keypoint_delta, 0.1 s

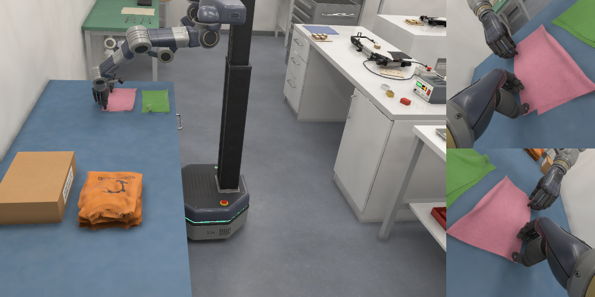R -548 910 2059, -1 100 -3, 3 -3 -100, 35, tips 15 22 125, 21 72 126, 4 72 126, -13 73 122, -27 74 109. L -530 911 1856, -1 100 3, 25 3 -97, 35, tips 14 -22 124, 21 -72 126, 4 -72 126, -13 -73 122, -28 -74 109. Base. Camera 1727, 4 52 85, 100 -7 0

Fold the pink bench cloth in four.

R500502500500499504501499495t500500500i500500500m500500500r500500500l500499500 L500505501501499495499499504t501501500i500500500m500500500r500500500l500500500
